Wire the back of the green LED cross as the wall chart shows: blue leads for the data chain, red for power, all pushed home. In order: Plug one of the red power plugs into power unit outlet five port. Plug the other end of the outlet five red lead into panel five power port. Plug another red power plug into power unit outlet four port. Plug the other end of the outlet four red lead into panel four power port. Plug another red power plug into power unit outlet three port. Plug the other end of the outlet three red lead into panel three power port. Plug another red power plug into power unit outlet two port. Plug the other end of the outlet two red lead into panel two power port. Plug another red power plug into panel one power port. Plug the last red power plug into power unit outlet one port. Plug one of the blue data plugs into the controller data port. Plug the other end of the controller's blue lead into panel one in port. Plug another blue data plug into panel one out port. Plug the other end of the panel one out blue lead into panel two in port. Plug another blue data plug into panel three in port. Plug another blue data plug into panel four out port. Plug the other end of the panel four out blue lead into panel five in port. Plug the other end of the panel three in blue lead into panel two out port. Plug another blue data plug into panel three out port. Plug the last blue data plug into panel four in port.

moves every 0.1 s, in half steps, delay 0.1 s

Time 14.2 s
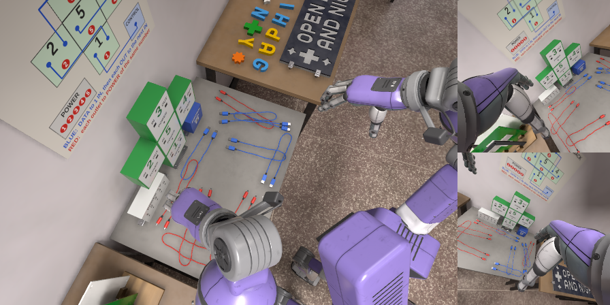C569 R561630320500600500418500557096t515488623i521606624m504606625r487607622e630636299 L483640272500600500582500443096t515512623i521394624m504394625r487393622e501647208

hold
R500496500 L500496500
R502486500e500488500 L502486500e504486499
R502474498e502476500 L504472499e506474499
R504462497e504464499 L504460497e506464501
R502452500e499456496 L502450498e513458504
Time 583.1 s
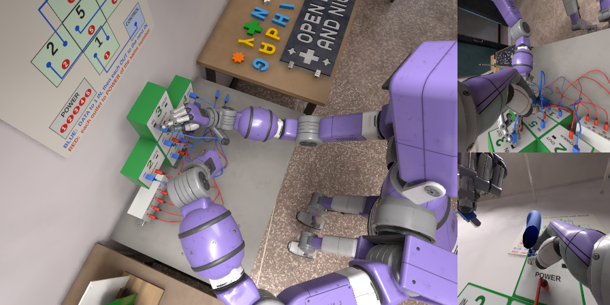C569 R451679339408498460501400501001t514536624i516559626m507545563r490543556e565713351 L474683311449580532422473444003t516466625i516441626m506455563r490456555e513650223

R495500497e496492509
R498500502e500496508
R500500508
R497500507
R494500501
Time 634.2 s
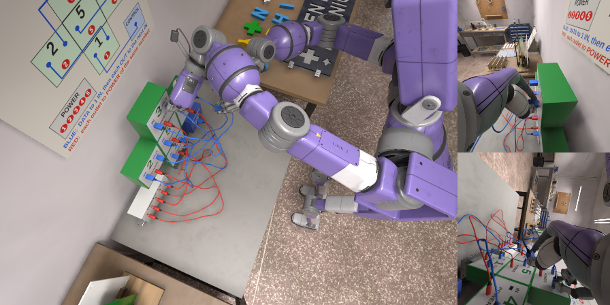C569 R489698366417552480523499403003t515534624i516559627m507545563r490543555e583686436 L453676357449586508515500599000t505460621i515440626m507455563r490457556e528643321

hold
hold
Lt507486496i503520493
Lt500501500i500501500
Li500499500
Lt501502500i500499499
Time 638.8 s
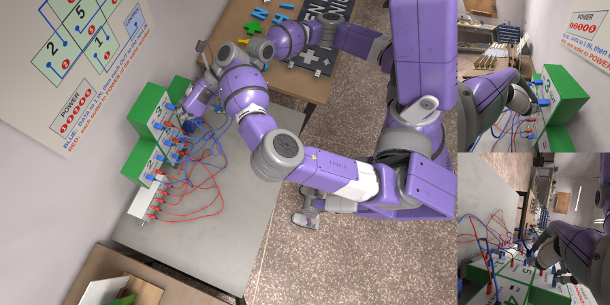C569 R489698366417552480523499403002t515534624i517559626m507545563r490543556e583685436 L459678354436575517526501596000t515464625i516442626m506456574r490460566e523639302

Lt501491497i502514496m500500497r500500498
Lt501491497i502515496r500500497
Lt502490497m500500497r500500497
Lt502488496i502513495m500500497r500500497
Lt503486495i503515494r500499498
Lt503485495i503516494m500500498
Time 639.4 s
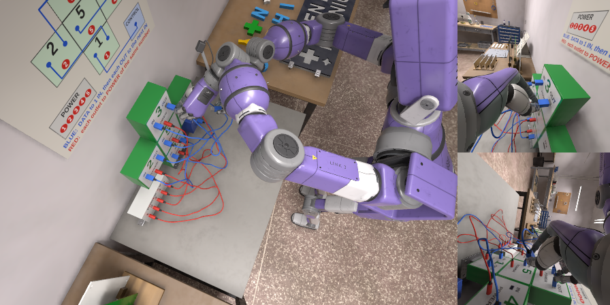C569 R489698366417552480523499403002t515534624i517559626m507545563r490543556e583685436 L459678354436575517526501596000t514462624i516445626m506456570r490460562e523639302

Lt503484494i503517493r500499499
Lt503483494i503518493m500500499
L496500503t503482493i504519492m500500499r500500499
L493500504t503482493i502521491
L489502506t502481492i501522490m500500499r500500499
L491502506500500500500t504480492i504523490m500500498
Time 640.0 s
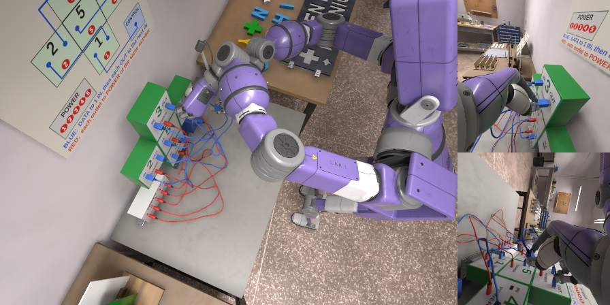C569 R489698366417552480523499403002t515534624i517559626m507545563r490543556e583685436 L459678354436575517526501597000t513460624i516445626m506456568r490459560e523639302

L489502508t504479491i504524489r500499499
L486502509t504478491i504525488
Rt503517494r500500499 L484504509t505477490i505527487r500500499
L484504509t505476489
L487504509t505480492i505524489
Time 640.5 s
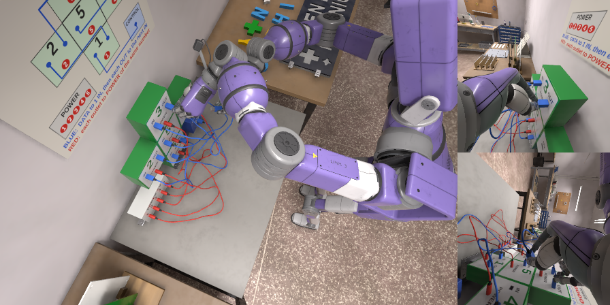C569 R489698366417552480523499403002t515534624i517559626m507545563r490543556e583685436 L458677355436575516526501597000t512459623i516445626m506456566r490458559e523640304

L486504509t504485494i503519492
Lt504491497i503514495m500500501r500500501
Lt503492497i500513495m500500502
Lt500489496i496513495r500500502
Lt502488496i500514495
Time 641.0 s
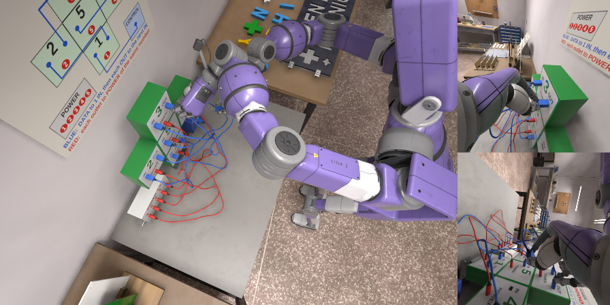C569 R489698366417552480523499403002t516534624i517559626m507545563r490543555e583685436 L458677355436575516525501597000t513461624i517446626m506456567r490458559e523640304

Lt504487496i503516494
Lt504486495i503517493
Lt504489496i503515494
Lt503494498i501508497m500500502r500501501
Lt503505500i500497499m500501504r500501504
Lt503512501i499490500m500501504r500501505
Lt503513501i499488500m500501504
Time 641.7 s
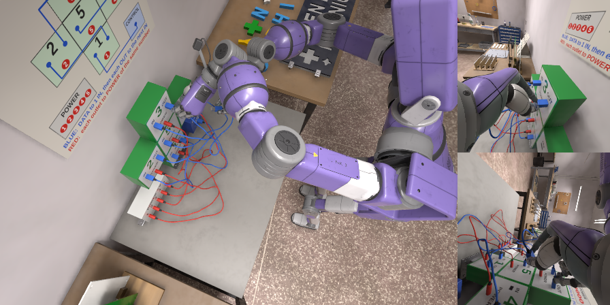C569 R489698366417552480523499403002t516534624i517559626m507545563r490543555e583685436 L457677355436575516526501597000t512461623i516444625m506457571r490459563e523640305

Lt503513501i499488500m500500502
Lt500504500i499489500m500500502
hold
Li500501500
Lt500499500
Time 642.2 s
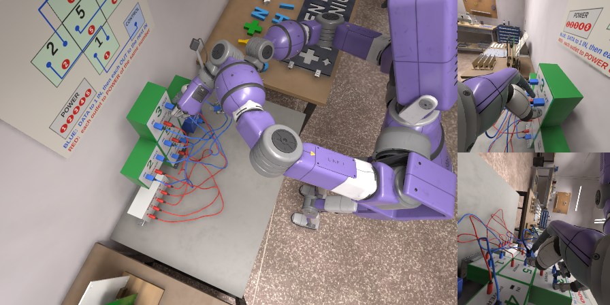C569 R488699367417552480523499403002t516534624i517559626m507545563r490543555e583685436 L455678356436575517526501597015t515474624i515430625m506457574r490459566e523640305

L502498500i500504500
R500502500t504517494 L500494498500506500500
L501486496500514500500
L503482493500516500500
L503482493500516500500
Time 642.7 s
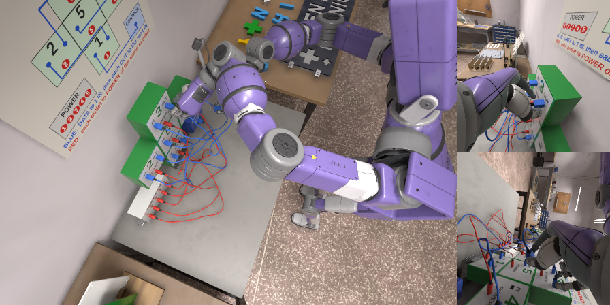C569 R489699367417552480523499403003t517534624i517559626m507545563r490543555e583685436 L456676356437575521532501595013t515473624i515433625m506457574r490459566e523639302

L502490498
hold
hold
hold
hold
L502498500500500498500
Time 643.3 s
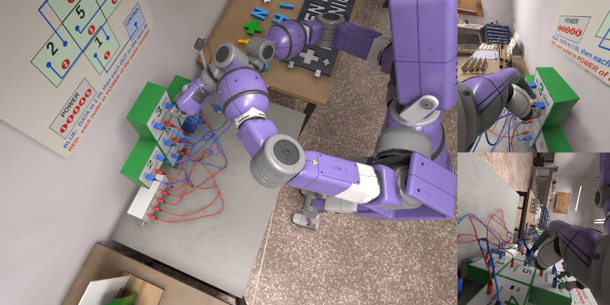C569 R489699366417552480523499403003t517534624i517559626m507545563r490543555e583686436 L456674355439575524537501593013t515473624i515433625m506457574r490459566e522638298

L506494499496500491500
L511488496491498484500e508484511
R500500498502504498500 L524482485489498478500e507478507
R497502496501508496500t501517494 L534482475492498473500e506480489
R496504491501516494500 L546486456502498467500e501484457
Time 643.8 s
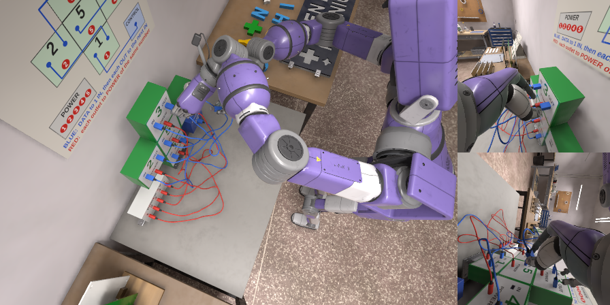C569 R489699367417553482521499402003t517534624i517559626m507545563r490543555e583685436 L460672353449584519536501593013t515473624i515433625m506457574r490459566e524635300

R493508485502522491500 L555492440511500465500e502480428
R493506483502526489500 L557498429518502466500e507480405
R493510483500526488500 L550510427518504466500e512484406
R493506485500526488500 L530526429518506466500e512498410
R491506487500526490500 L507546431518506468500e508516419
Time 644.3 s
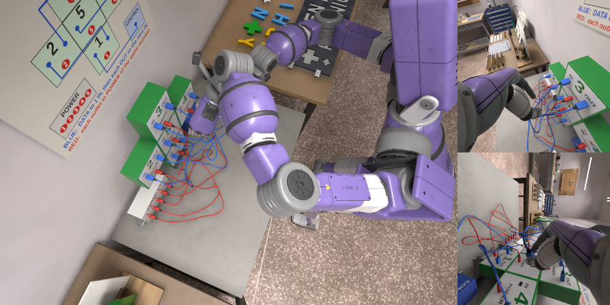C569 R487701363420560499501499400003t517534624i517559626m507545563r490543555e580682435 L475672337475592529535480591013t515473624i515433625m506457574r490459566e525631281

R491508487500526490500 L484566432518506468500
R491506486498526490500 L472570434518508470500
R491510487498526488500 L468576431518510470500
R491508487498524490500 L468574433517510472500
R489508488496524491500 L471572437515510474500
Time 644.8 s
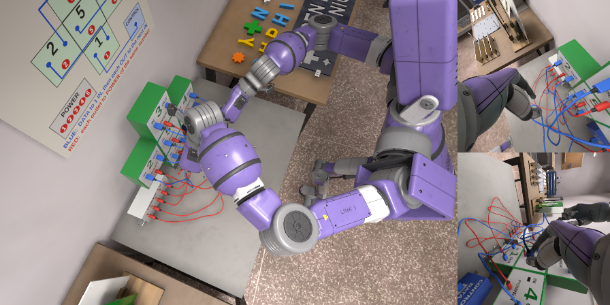C569 R485703361428568516477499403003t517534624i517559626m507545563r490543555e575682429 L471689320504589545533456583013t515473624i515433625m506457574r490459566e526640263

R484508493496522491500 L474566444516510476500
R472508502498516492500 L479550457513508483500
R459510510499510496500 L487530474506504491500
R449512519 L496512489
R442514524 L500504498500500498500
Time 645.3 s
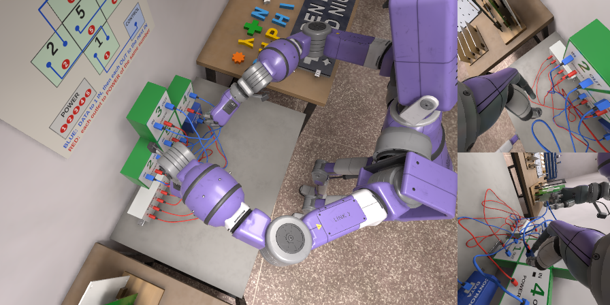C569 R478706361436572525463499407003t517534624i517559626m507545563r490543555e570682423 L466702309521582553530442576013t515473624i515433625m506457574r490459566e525650259

R442512524t501519493i502481493 L500500500500500500500
R444512524t502522491i503478491
R459508519t502526489i503474488
R474506511t503528487i505471486
R487502507t503526489i505473488
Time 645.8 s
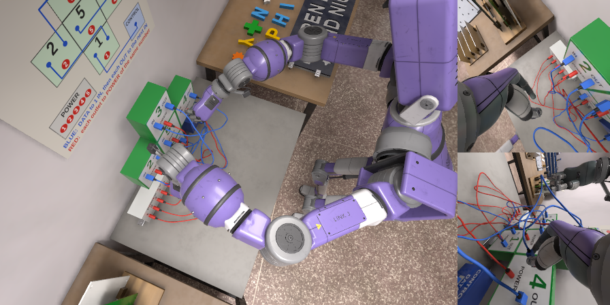C569 R465709367436572525463499407002t516535624i516559626m507545563r490543555e565681417 L466702309521582553530442576013t515473624i515433625m506457574r490459566e525650259

Rt502518493i503480492m500500499
Rt501516494i502482493
hold
Rt502516494
hold
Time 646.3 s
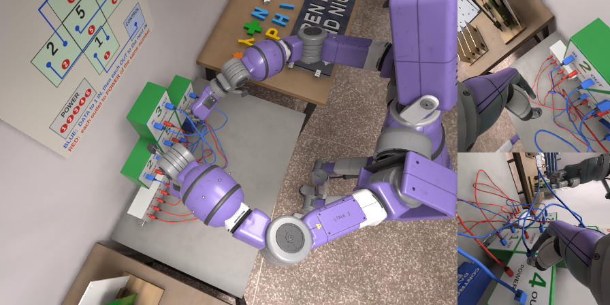C569 R464709367435572525463498407002t515535624i516559626m507545562r490543555e565681416 L466702309521582553530442576013t515473624i515433625m506457574r490459566e525650259

hold
hold
R494502501504496499500
R491504504507494496500
R489502504
